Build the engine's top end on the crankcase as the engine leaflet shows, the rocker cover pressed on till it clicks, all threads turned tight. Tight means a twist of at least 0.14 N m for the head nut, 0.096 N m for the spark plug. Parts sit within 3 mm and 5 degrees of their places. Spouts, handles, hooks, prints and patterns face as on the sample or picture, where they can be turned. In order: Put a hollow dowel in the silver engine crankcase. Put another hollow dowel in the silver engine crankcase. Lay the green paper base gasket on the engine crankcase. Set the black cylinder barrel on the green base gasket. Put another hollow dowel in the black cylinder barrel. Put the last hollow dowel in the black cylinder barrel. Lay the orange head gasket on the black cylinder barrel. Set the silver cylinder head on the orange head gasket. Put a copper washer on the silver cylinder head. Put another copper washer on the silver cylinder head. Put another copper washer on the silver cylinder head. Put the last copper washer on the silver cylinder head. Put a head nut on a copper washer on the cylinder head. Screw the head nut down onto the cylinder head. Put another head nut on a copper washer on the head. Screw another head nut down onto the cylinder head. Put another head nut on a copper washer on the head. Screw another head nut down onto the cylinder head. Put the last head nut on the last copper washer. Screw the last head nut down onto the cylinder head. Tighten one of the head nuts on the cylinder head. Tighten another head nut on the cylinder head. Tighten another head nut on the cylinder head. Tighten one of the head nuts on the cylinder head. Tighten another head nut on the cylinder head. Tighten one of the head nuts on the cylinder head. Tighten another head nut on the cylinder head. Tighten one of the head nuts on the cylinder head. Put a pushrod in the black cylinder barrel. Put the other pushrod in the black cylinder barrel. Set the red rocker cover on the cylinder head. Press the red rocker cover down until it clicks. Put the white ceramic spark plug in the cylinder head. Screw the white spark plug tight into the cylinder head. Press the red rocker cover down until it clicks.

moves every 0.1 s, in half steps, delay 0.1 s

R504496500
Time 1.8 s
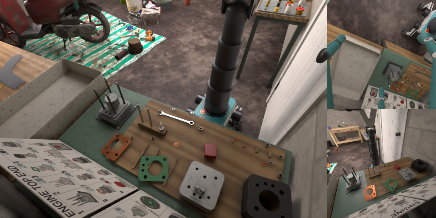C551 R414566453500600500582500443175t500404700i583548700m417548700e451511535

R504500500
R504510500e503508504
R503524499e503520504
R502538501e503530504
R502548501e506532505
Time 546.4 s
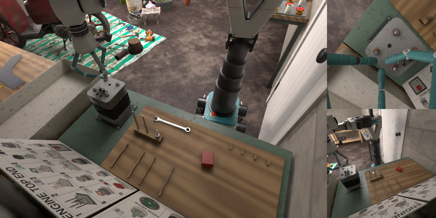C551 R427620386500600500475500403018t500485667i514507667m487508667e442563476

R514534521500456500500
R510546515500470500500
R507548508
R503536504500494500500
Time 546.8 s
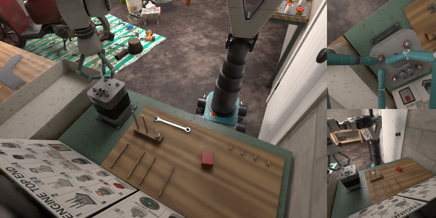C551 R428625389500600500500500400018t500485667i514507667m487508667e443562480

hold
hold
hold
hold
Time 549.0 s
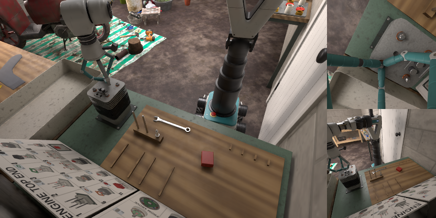C551 R428629389500600500450500413007t500492664i509506667m491506666e443562480

R504500502500576500500
R504500502500574500500
R504500502500574500500
R504500502500574500500
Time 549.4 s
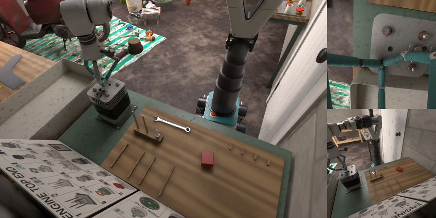C551 R428629389500600500419500441007t500492663i509506667m491506666e443563480

R504502502500576500500
R504504502500576500500
R504504502500576500500m519489488
R504504502500562500500
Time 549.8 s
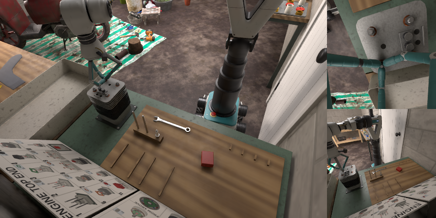C551 R428629389500600500402500479007t500492663i509506666m491506666e443563480

R504504502500540500500
hold
hold
hold
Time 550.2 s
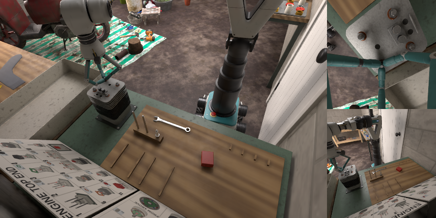C551 R428629389500600500400500505007t500492663i509506666m491506666e443563480

hold
R504504502500526500500e498494499
R504504502500552500500
R504504502500572500500
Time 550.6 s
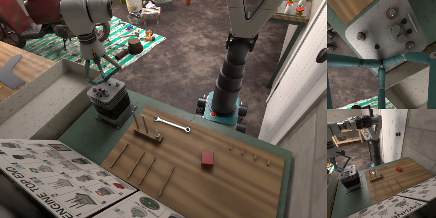C551 R428629389500600500400500509007t500492663i509506666m491506666e443562480

R504504502500574500500
R504504502501556498500
hold
hold
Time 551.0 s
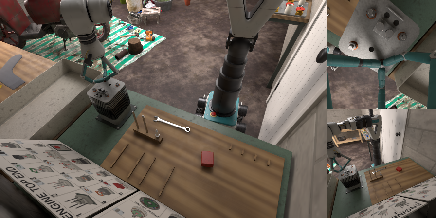C551 R428629389500600500410500544007t500492663i509506667m491506666e443562480

hold
hold
hold
R504504502500520500500
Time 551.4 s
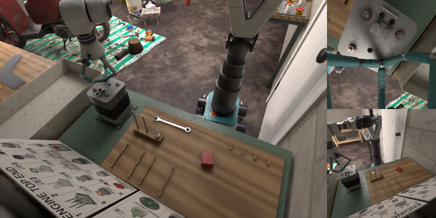C551 R428629389500600500413500549007t500492663i509506666m491506666e443562480

R504504502500540500500
R504504502500556500500
R504504502500558500500
R504504502500544500500
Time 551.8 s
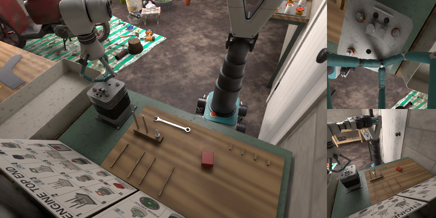C551 R429629389500600500422500562008t500492664i510505667m491507666e443562480

hold
hold
Rt500513493m517487488
hold
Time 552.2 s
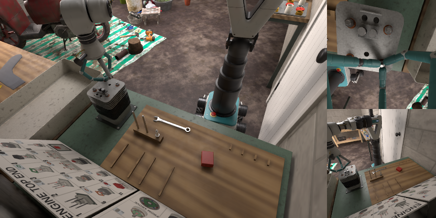C551 R429629389500600500434500575008t500492664i511505667m492507666e443562480

hold
hold
hold
R502504501500522500500
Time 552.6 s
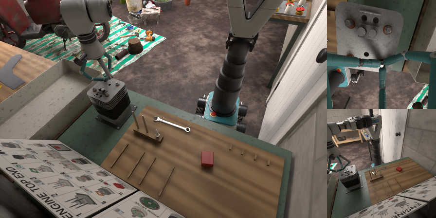C551 R429629389500600500435500576008t500492664i511505667m492507666e443562480

R502504501500538500500
R502504501500536500500
hold
hold
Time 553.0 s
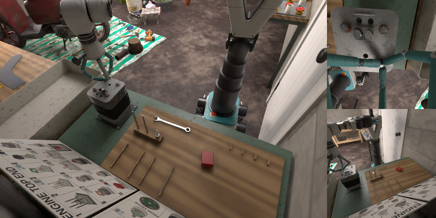C551 R429629389500600500446500584009t500491664i511504667m492508666e443562481

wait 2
Rt500510494i483493491m513489491
Rt500503498i494497497m505496497
Rt500499500i500500501m500500501
Rt500499500i501501500m499501500
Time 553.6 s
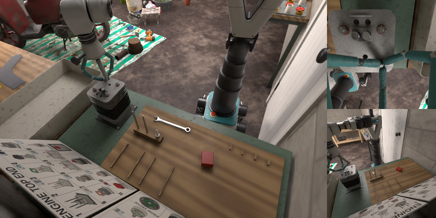C551 R429629389500600500449500586009t500491664i511504667m492508666e443562481

Rt500498500i502501500m498501500
Rt500497501i502501500m498501500
Rm498501500
Rt500498501
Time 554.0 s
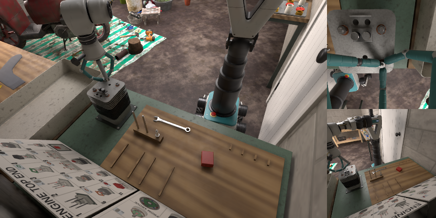C551 R429630389500600500449500586013t500489664i513505667m490509666e443562481

Rt500499501
hold
hold
R504496502500462500500
R504496502500422500500
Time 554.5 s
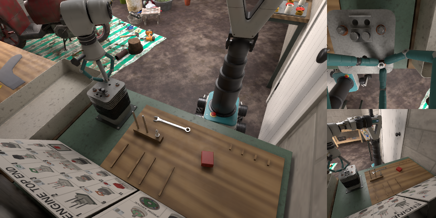C551 R428630389500600500449500586015t500487665i513505667m489510666e443562481

R504498502500392500500
R504498502500380500500t500501499
R503498499500376500500
R503496499500374500500
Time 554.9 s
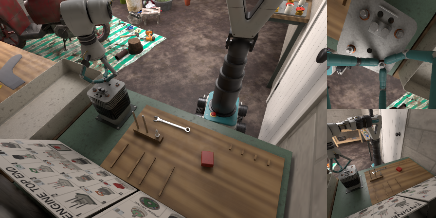C551 R429630389500600500410500544015t500487665i513505667m489510667e443562481

R502496501499374502500
R502496501499380502500
R503498504500414500500t500500501i500501500m499500500
R504500502500452500500t500499502m498499501
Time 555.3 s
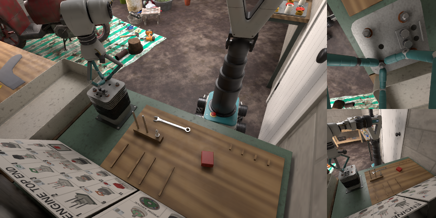C551 R428630389500600500403500477015t500488664i513505667m489510667e443562481

Rt500498502i501501500
R504504500t500498502i501501501
Rm499499500
Rt500501501i499500501m502498500
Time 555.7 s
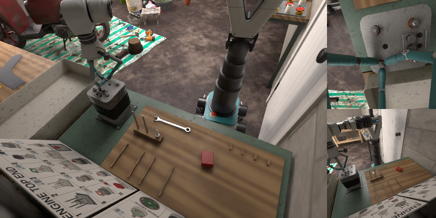C551 R428629389500600499407499464016t500486667i512506666m487508667e443562481

R504504500503500499500t500504500i497499501m504497500
Rt500505500m504497500
Rt500505500i497498501m504497500
Rt500504501i496498501m504497500
R502502501t500505500m505497499
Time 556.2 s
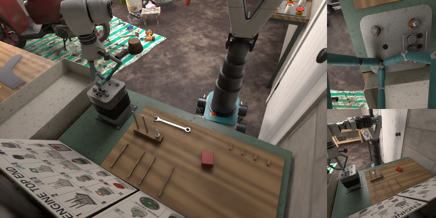C551 R429630389500600499407500464010t500490667i510506667m490506668e443562481

Rt500505500i495497499m505497499
Rt500506499m505497499
Rt500500499i498499499
Rt500505496i492495495m508496495
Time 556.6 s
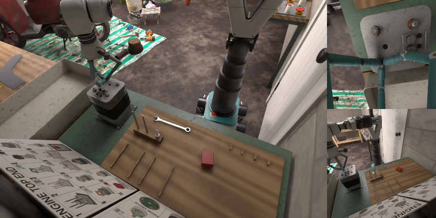C551 R429629389500600499407500464007t500492668i509505669m490505669e443562481

Rt500515489i481489486m519489486
Rt500524483i471483476m528484476
R504506502500504500500t500526481i469482474m530483475
R502506501500514500500t500525482
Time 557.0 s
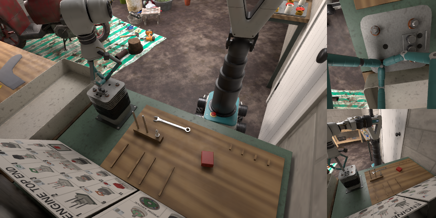C551 R429629389500600500407500464006t500493665i509506668m491505667e443562481

R502506501503528499500t500524483m530482476
R502506501503538499500
R502506501501542498500
R502506501500532500500
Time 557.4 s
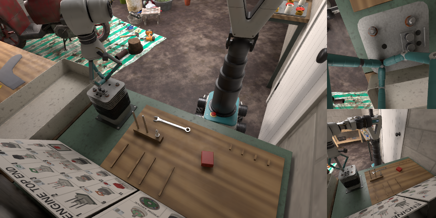C551 R429629389500600500403500474007t500493665i509506667m491506667e443562480

hold
hold
hold
hold
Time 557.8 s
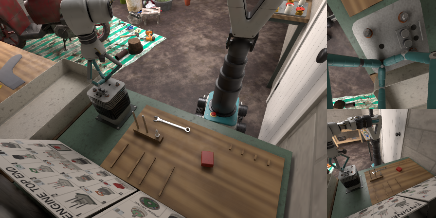C551 R429629389500600500401499486007t500493665i510506667m491506667e443562481

R502506501501516498500
R502506501501528498500
R502506501501536498500
R502506501500538500500
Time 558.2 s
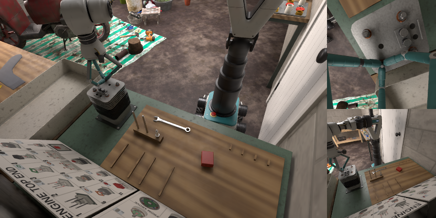C551 R429629389500600500400500491007t500493665i510506667m491506667e443562480

R502506501500528500500
R502506501500518500500
hold
hold
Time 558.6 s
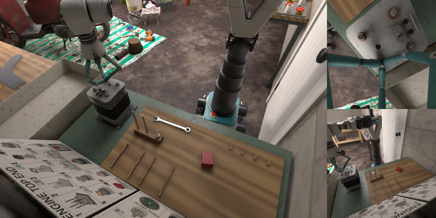C551 R429629389500600500400500506007t500493665i510506668m491506667e443562481

hold
Rt500519488i474485482m523485483
Rt500507496i490494495m509494495
Rt500499500i499500501m500500501
Rt500499500i500500501
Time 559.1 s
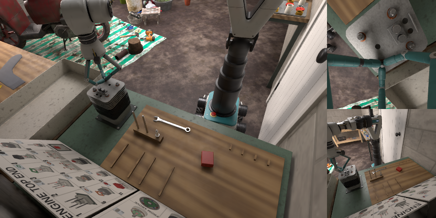C551 R429629389500600500400500507007t500493665i510506668m491506667e443562481

Rt500498500i501501500m498501500
Rt500497501i502501500m498501500
Rt500497501i503502500m497502500
hold
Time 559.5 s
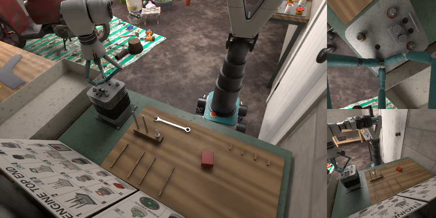C551 R429630389500600500400500508012t500489665i512507668m490507667e443562481

Rt500499500
hold
Ri501501501
Ri501501501
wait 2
R504480500
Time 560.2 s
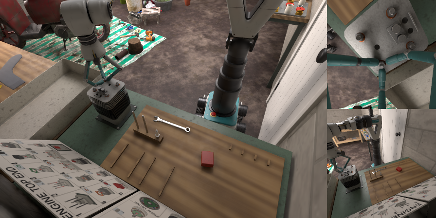C551 R428630389500600500400500508017t500488665i514509668m488509667e443562481

R503462499500498500500i500500502
R505448494500486500500t500499500i499500500m499500500
R506446489500472500500t500498501i499499499e496496482
R508458484500460500500t500498502m499499500
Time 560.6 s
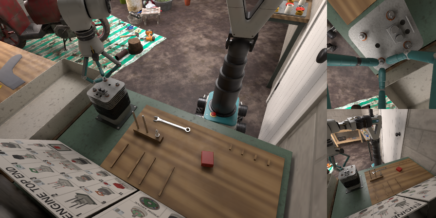C551 R429625389500600500400500504017t500487665i514509669m487509668e443562480

R508470480500454500500t500498502
R510482481502450501500
R511488479502450501500
R510492481500450500500
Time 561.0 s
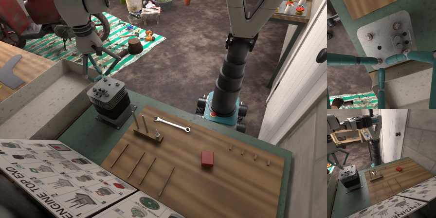C551 R430620386500600500402500479018t500485667i514508668m487508668e442562476

R510494481500450500500
R508496480500450500500
R508496480500450500500
R509498478500450500500
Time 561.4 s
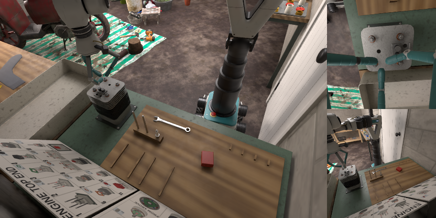C551 R431620382500600500412500452018t500485667i514508668m487508668e442564472

R508496480499450502500
R510496481499450502500
R508496480499450502500
R508496480500450500500
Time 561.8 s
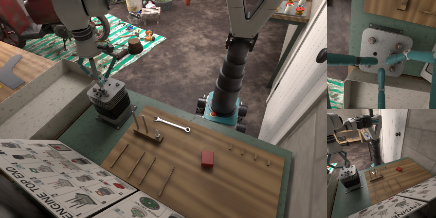C551 R432620379500600500429500430018t500485667i514508668m487508668e441566469

R509498478500450500500
R511498479500450500500
R510498481500450500500e499500479
R510496481500450500500
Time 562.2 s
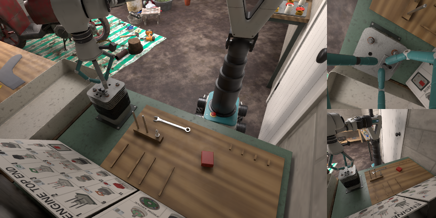C551 R433620375500600500452500412018t500485667i514508668m487508668e441567465

R510496481500450500500
R510498481500450500500
R508500480500450500500
R508504480500450500500
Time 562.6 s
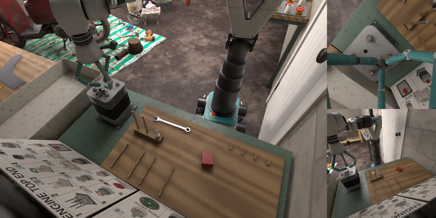C551 R434620372500600500478500402018t500485667i514508668m487508668e441567461

R508508480500450500500
R508520480499452502500
R509532482499454502500
R509544487500468500500
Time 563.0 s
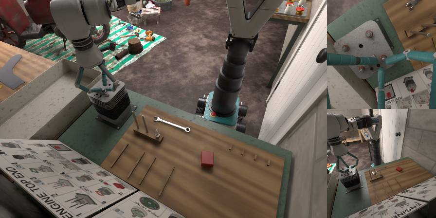C551 R435622368500600500506500400018t500485667i514508668m487508668e442569458

R505548494500482500500
R503536499
hold
R504504502
